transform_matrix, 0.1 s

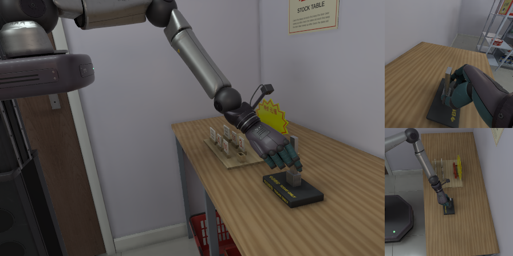R 626 -154 837, 53 -7 -85, -4 -100 7, 20, tips 15 22 124, 15 72 125, 6 43 74, -10 40 66, -22 39 59. Camera 277 -696 1141, 17 94 -29, 97 -21 -10
matrix: 0.848 -0.035 0.530 0.626 0.005 -0.997 -0.074 -0.154 0.531 0.065 -0.845 0.837; gripper: 0.020; thumb: 0.015 0.022 0.124; index: 0.015 0.072 0.125; middle: 0.006 0.043 0.074; ring: -0.010 0.040 0.066; little: -0.022 0.039 0.059

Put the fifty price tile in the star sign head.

matrix: 0.848 -0.035 0.530 0.614 0.004 -0.997 -0.074 -0.154 0.531 0.065 -0.845 0.848; little: -0.021 0.039 0.058
